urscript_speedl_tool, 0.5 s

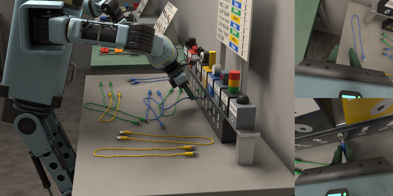R 188 596 1702, 54 84 5, 10 -1 -100, 13. L -72 453 2203, 56 82 6, 10 0 -99, 33. Base. Camera 649, 0 33 94, 100 0 0

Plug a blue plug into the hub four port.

speedl(in_tool([0.021, 0.000, 0.011, 0.00, 0.00, 0.00]), a=5) # right
rq_move(254) # right
speedl(in_tool([0.000, 0.000, 0.000, 0.00, 0.00, 0.00]), a=5) # left
rq_move(179) # left
set_base([0.000, 0.000, 0.000])
